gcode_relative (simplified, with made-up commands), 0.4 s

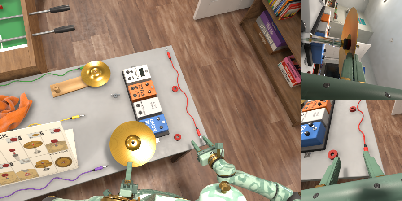R 419 -64 73, 69 44 -57, 54 -84 0, 50. L 250 235 126, 97 6 23, -23 2 97, 1. Base. Camera 117 215 1204, 38 -2 -93, 17 -98 8

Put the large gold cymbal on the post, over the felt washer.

T2 G91 G1 X0.5 Y0.3 Z-6.2 A0.0 B0.0 C0.0 S0.0
